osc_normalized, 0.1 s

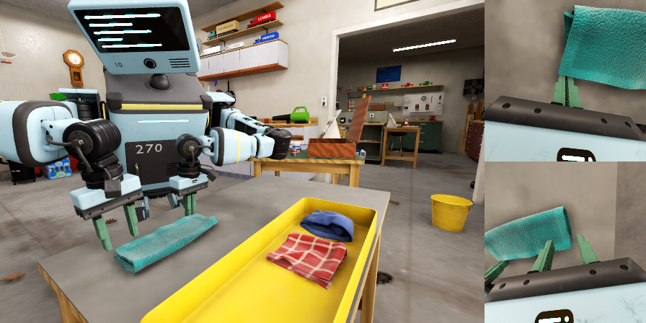R 525 -172 65, -6 11 -99, 38 -92 -12, 45. L 368 19 21, -6 -3 -100, 40 -92 0, 3. Base. Camera 1040 -161 302, -86 47 -18, 48 87 -2

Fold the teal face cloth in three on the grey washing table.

[0.000, 0.000, 0.000, 0.000, 0.000, 0.000, 0.19, 0.004, 0.001, -0.008, 0.000, 0.000, 0.000, 0.88, 0.000, 0.000, 0.000]
